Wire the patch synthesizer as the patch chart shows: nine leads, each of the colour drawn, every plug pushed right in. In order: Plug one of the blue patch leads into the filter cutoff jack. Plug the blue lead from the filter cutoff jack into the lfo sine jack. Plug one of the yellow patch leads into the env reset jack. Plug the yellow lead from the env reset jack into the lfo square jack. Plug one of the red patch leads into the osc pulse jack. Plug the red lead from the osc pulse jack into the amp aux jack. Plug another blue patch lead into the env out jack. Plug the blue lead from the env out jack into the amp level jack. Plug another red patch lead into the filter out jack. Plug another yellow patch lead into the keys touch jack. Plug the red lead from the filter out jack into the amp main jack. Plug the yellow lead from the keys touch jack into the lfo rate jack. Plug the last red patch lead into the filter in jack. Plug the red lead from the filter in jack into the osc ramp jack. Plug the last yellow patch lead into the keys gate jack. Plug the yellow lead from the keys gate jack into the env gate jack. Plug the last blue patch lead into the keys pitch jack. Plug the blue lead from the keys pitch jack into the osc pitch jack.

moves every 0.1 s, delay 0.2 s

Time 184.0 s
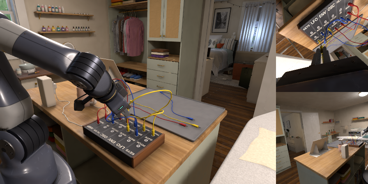C520 R493571375533575557434476571011e405483359

R505550519493486486500
R502534537496492492500
R499518547498497497500
R498509542
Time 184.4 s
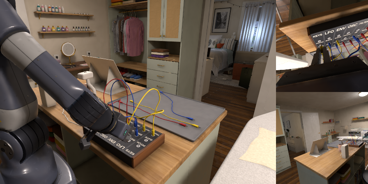C520 R494593380535575557416498555011e423482356

R499505528
R500502514
hold
hold
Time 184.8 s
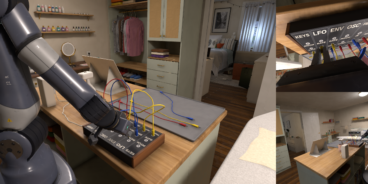C520 R493597395536575556415500553011e426482357

hold
hold
hold
hold
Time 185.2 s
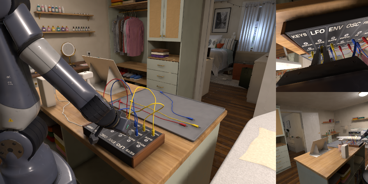C520 R493597395536575556416500553011e426482357

hold
hold
R501500501
hold
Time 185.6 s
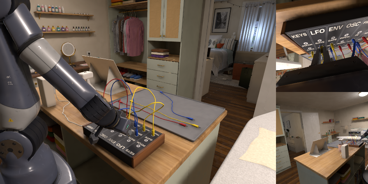C520 R494597395536575556416500554011e426482357

hold
hold
R500501499
R500503499
R500504498500500501500
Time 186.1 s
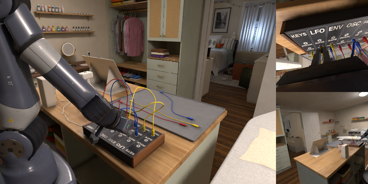C520 R494597395536575556416500554011e427482357

R500505498
R501505499
R500506499
R500505500
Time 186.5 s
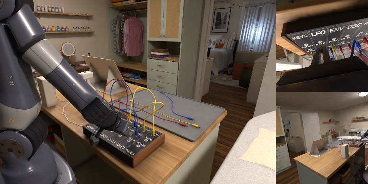C520 R494599395535575556416499553011e430482357

R500506500
R500508500
R500510500
R501499501500500500500
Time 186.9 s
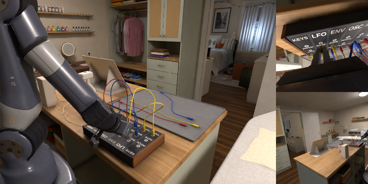C520 R494600395536574557415500553011e432483357

R501493501500500500500
hold
R501500501
hold
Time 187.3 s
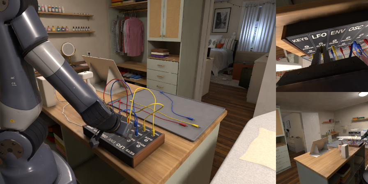C520 R494600395535575556415499553011e431483358

hold
R501500500499500500500
hold
hold
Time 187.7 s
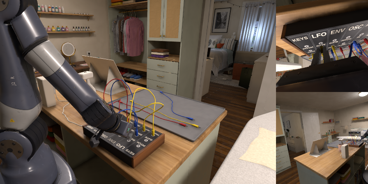C520 R494600395535575556415499553011e431483358

R500498500
R500495500
R500494500
R500495500
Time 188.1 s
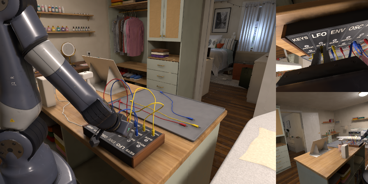C520 R494599395535575556416500554011e429482357

R500497500500500501500
hold
hold
hold
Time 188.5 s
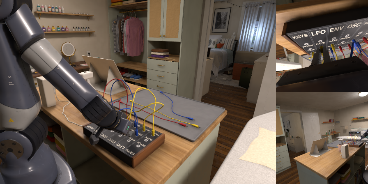C520 R494597395535576556416499554011e427482357

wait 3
R500501500
R500504499
R499505499501500499500
R500505499
